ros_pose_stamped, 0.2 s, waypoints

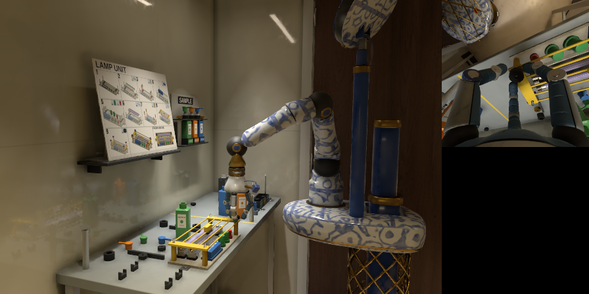R 344 344 76, 0 -1 -100, 82 58 0, 35, tips 0 -25 147, 23 11 146, -25 9 147. Base. Camera -34 1514 430, 35 -93 -8, -94 -35 0
pose: {position: {x: 0.3445, y: 0.3438, z: 0.0760}, orientation: {x: 0.460, y: 0.888, z: -0.003, w: 0.002}}
gripper: {position: 0.0348}
thumb: {thumb_x: 0.0000, thumb_y: -0.0249, thumb_z: 0.1468}
index: {index_x: 0.0225, index_y: 0.0107, index_z: 0.1464}
middle: {middle_x: -0.0247, middle_y: 0.0093, middle_z: 0.1466}
base: {forward: 0.0000, left: 0.0000, turn_left: 0.000}

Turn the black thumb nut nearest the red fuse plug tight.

pose: {position: {x: 0.3453, y: 0.3458, z: 0.0767}, orientation: {x: 0.223, y: 0.975, z: 0.001, w: -0.002}}
gripper: {position: 0.0338}
thumb: {thumb_x: 0.0000, thumb_y: -0.0254, thumb_z: 0.1470}
index: {index_x: 0.0215, index_y: 0.0127, index_z: 0.1464}
middle: {middle_x: -0.0211, middle_y: 0.0128, middle_z: 0.1463}
